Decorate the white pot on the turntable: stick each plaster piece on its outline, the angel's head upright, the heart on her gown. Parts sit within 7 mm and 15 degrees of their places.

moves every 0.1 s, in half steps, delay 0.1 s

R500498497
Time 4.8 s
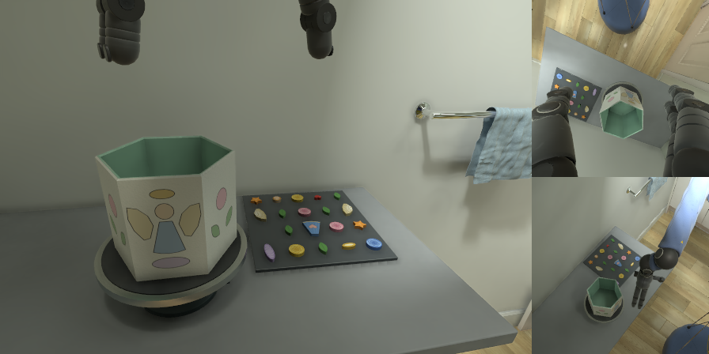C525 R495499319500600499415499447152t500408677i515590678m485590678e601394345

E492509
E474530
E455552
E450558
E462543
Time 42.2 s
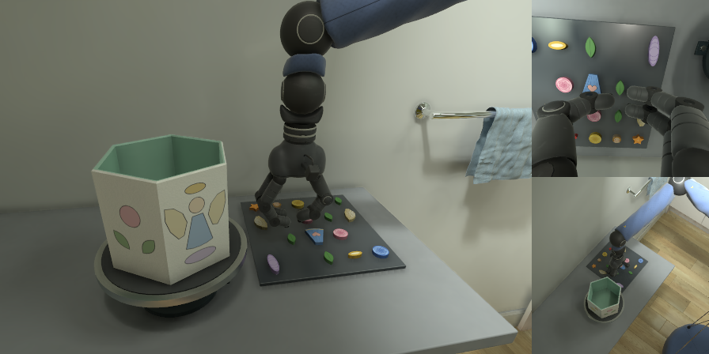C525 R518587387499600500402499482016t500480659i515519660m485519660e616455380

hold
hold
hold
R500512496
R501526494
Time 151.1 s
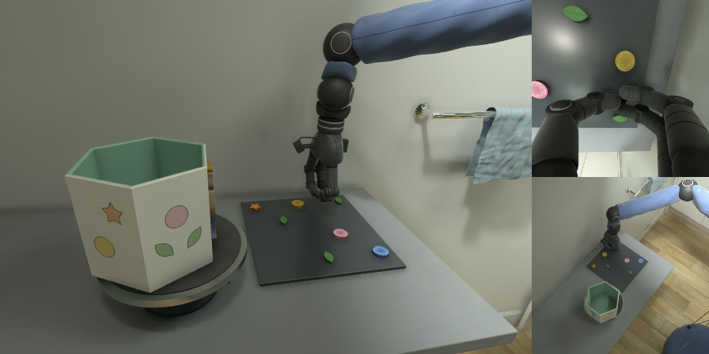C525 R539592426496600506477494597000t500489658i515507659m485507659e636476375

R493492482504424521500t500503498m500498499e549488493
R487490475507422525500i500497499m500497499
R482486470508422526500t500504498
R480482465513424525500
R477482459516424527500
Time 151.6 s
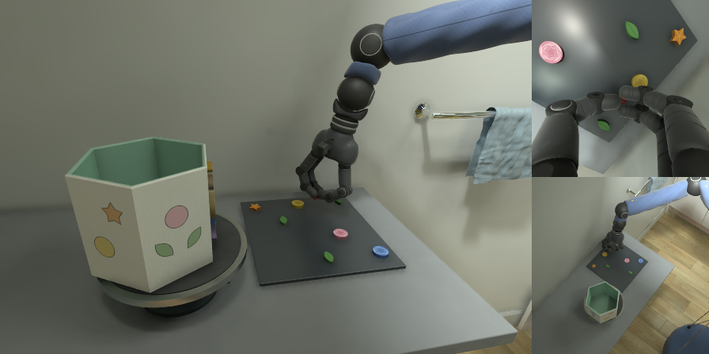C525 R537590421475597500424481562000t500490658i515507660m485507659e650473373

R473480453520424529500i500496498e545496487
R472480450522426529500e543494486
R469476447526428531500e541498486
R468476444530430531500e540502485
R465476441534432532500e537502486
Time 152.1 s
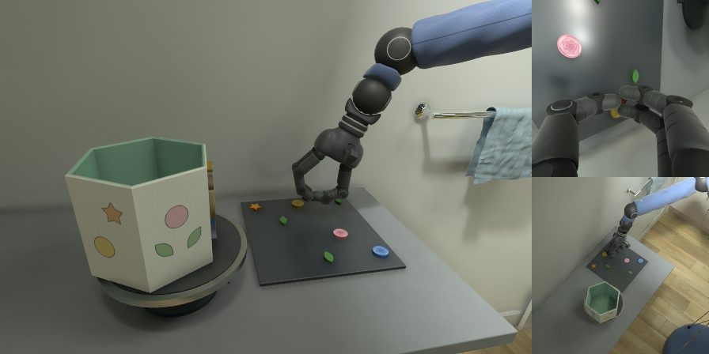C525 R529585410454589494411454497000t500490658i515507660m485507660e661472370

R465474441536434533500e534500487
R463472440537436534500
R464472438541438536500
R462472437546440535500
R461470439547444536500
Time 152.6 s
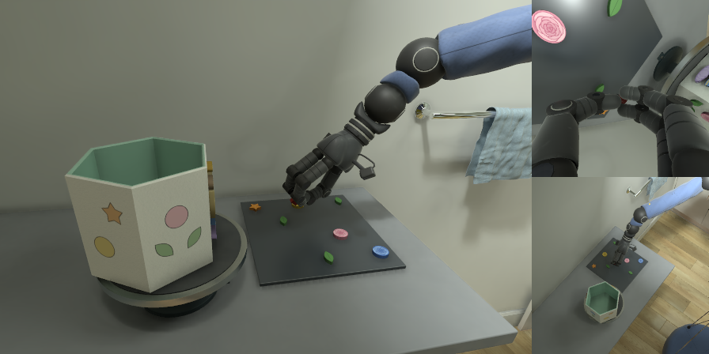C525 R519579395435575489448445434000t500490658i515507660m485507660e670472366

R463472440549446537500
R465474441552448536500e516512489
R465474441556452538500e513512490
R466474443557456538500e508514492
R469476447557458538500e508516492
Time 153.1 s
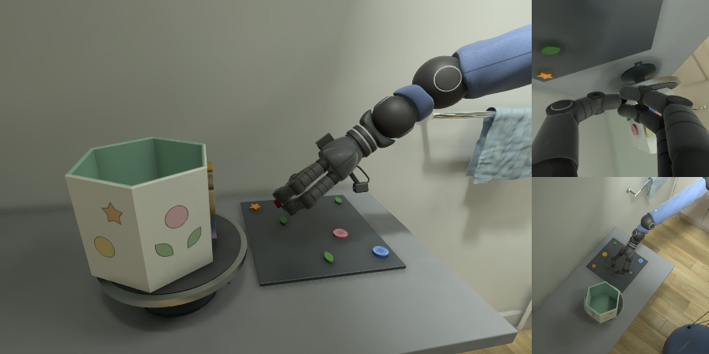C525 R509571380420558485502478403000t500490658i515507660m485507660e674474364

R470476449559460539500e505518493
R471478452564464539500e501522494
R474478456565468540500e498524495
R476480461565470540500e496528494
R480484465565474540500e493528495
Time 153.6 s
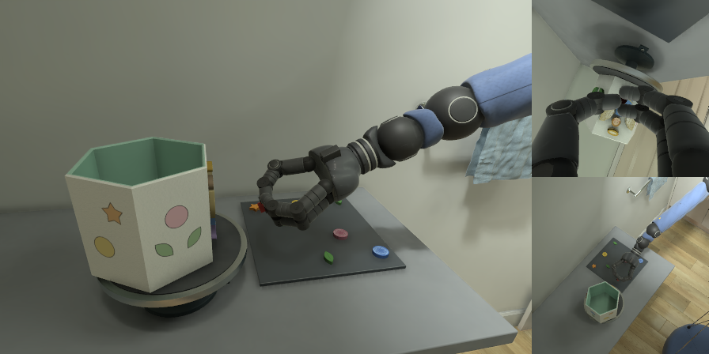C525 R502565367409538483533538413000t500490658i515507660m485507660e675478363

R482486470568478539500e491528496
R485490474570482540500e488528497
R487492479568484539500
R490494487564488537500
R493498490554492531500
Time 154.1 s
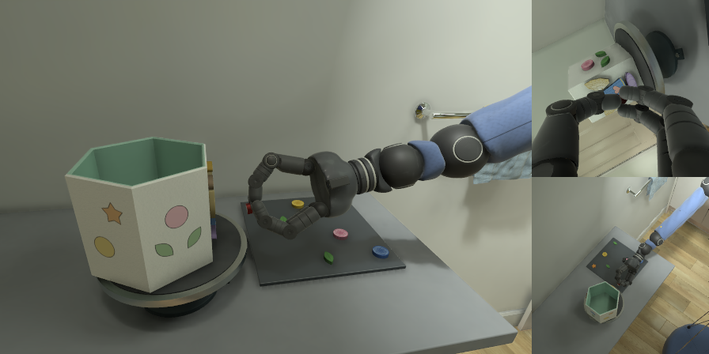C525 R497561360403517481523589461000t500490658i515507660m485507660e672484362

R496500494542496523500
R493498495523498512500
R491498496507500505500
R490496498i500497499
Rt500503498
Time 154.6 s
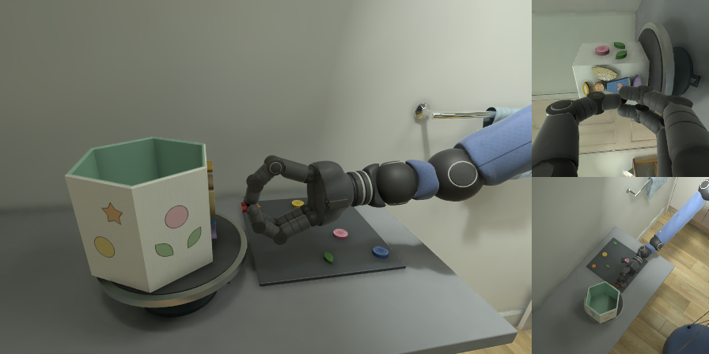C525 R496561359402506481508599491000t500490658i515507660m485507660e669489362

hold
Rm500498499
hold
hold
R483494495484500497500
R465492491470498493500
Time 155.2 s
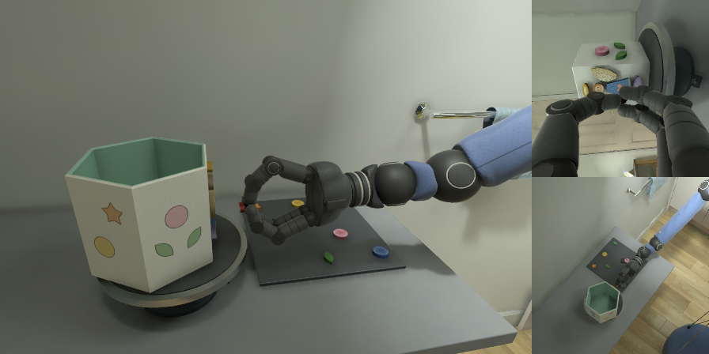C525 R495561359402506481508599490000t500490658i515507660m485506659e669489362

R457492490468498493500e467512510
R462492492474500495500t500504498i500497498m500497499e470510509
R473494492t500503498e481508504
R483496495496500498500m500498499
R489496495
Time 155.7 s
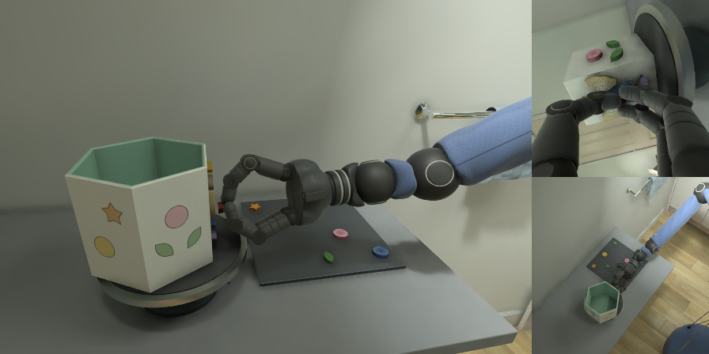C525 R486560358402505479512594469000t500490659i515507660m485506660e662492363

R492496494500500500500
hold
hold
Rt500504498m500497499
Ri500496498m500497498
hold
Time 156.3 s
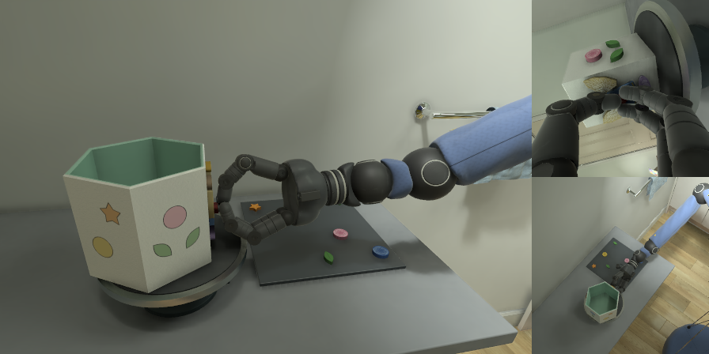C525 R485560357402506479512594468000t500490658i515507660m485507660e661492364

Rt500501498i500500499m500500499
Rt500495500i500506500m500507500
Rt500491500i500511500m500511500
Rt500491501i500511501m500512501
Ri500509501m500509501
Ri500506501m500506500
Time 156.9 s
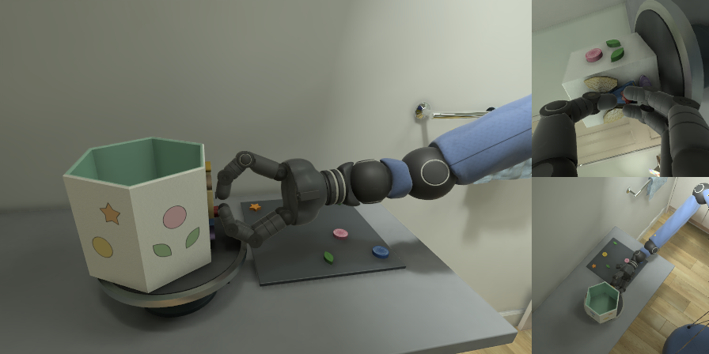C525 R484560357403506478512594468011t500482658i515516659m485516660e661492364

Ri500505501m500503500
Ri500502501m500501500
R499498497i500499500m500498500
Ri500497500m500497500
hold
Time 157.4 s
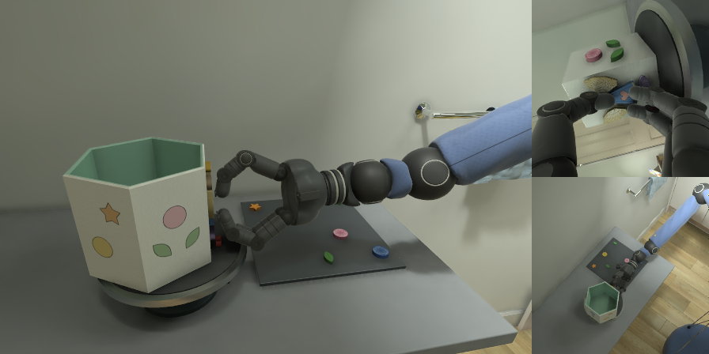C525 R484560357403506479512594468019t500480659i515521661m485521660e661492364

hold
hold
R515492500
R529488504497500497500
R525488502485500485500
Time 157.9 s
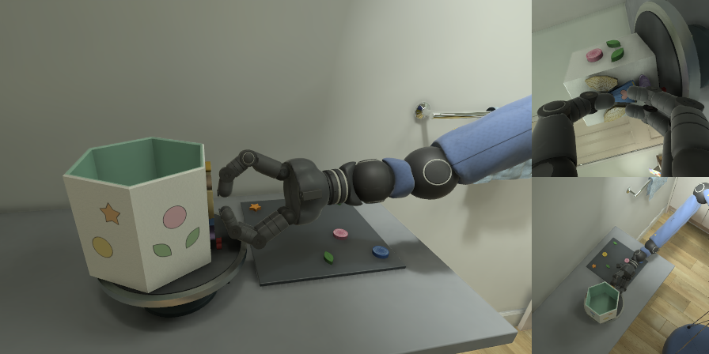C525 R487560358402506479513594468016t500480659i515519660m485519660e662492363

R511492500469502471500
R501496498461504461500
R503498497457508455500
R507498499456512450500e498440519
R509500500460516447500
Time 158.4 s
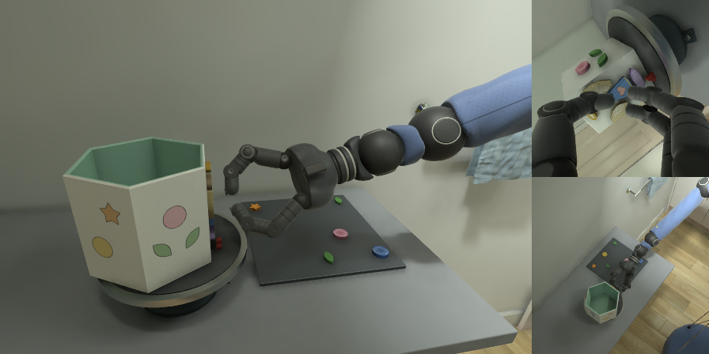C525 R489559358407528478536572440016t500480659i515519660m485519660e666483365

R512502499463520446500
R514504498465524445500
R516504498471528446500
R515504500477530448500
R514502498483530455500
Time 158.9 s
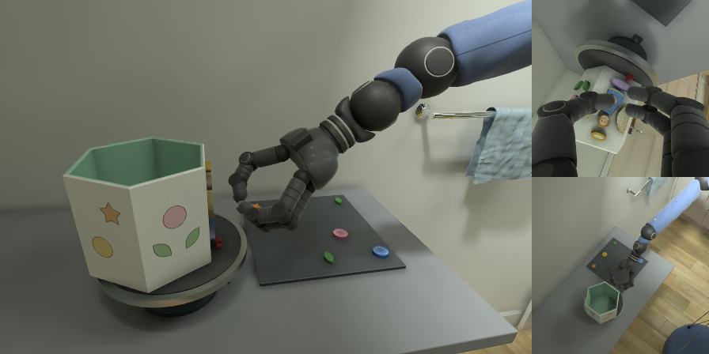C525 R494562359423561482543529414016t500480659i515519660m485519660e662470370

R510502498489526465500
R505500498495518476500
R502500496499508487500
R498496495501502494500
hold
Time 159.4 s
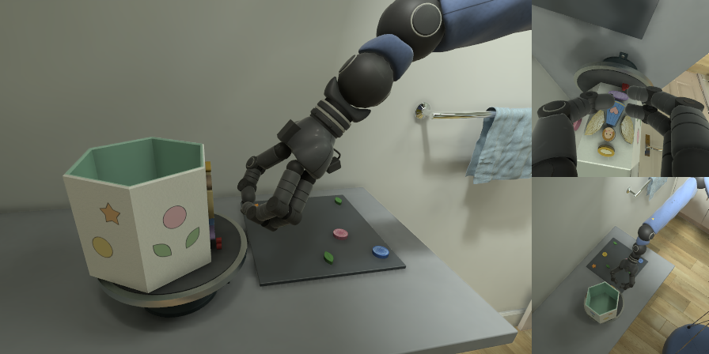C525 R496563359436576489532513406016t500480659i515519660m485519660e655464373

hold
R499498497
hold
hold
R499498497
R499500497
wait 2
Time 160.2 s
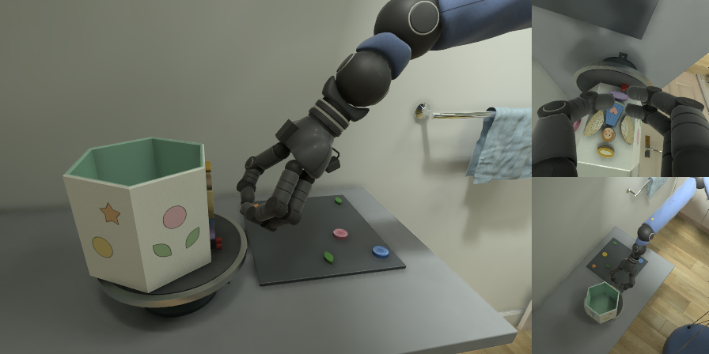C525 R496564359437577489533513406016t500480659i515519660m485519660e654463374

hold
Rt500497504i500497501m500497501
Ri500505502m500498501
Rt500497503i500505502m500499501
Rt500498502i500505502m500501501
Rt500498502i500506502m500501502
Ri500506502
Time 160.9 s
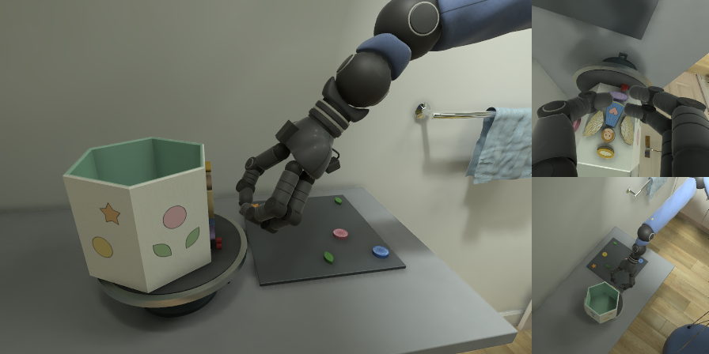C525 R496564359437577489533513406020t500477663i515523663m485517661e654463374

Ri500506502
Ri500506502m500501502
Ri500506502
Ri500506502m500501502
Ri500505502m500502502
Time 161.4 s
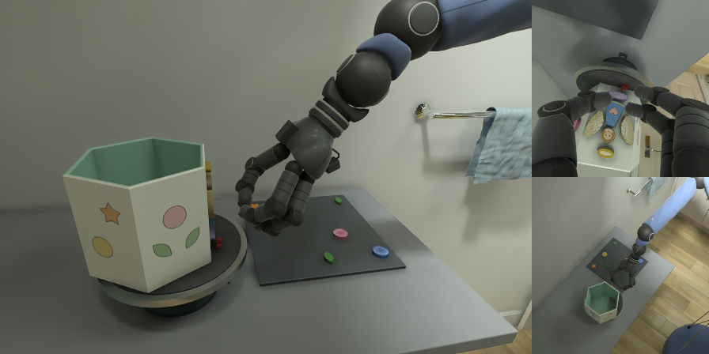C525 R496564359437577489533513406027t500475664i515531666m485519664e654463374

hold
Rt500501499i500503501m500502501
R495500498i500503501m500502501
R491502496m500502501e492498503
R489502495i500502501m500501501
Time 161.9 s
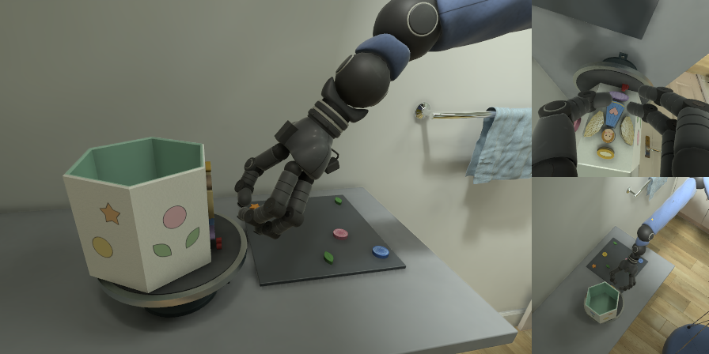C525 R495564359437577489533513406031t500476663i515538668m485522667e653464374

R489502495t500500499i500502501m500501501
R489504495498500499500m500501501
R489502495t500500499i500501501m500501501
R489502495i500501501m500501501
R489504495i500501501m500501501
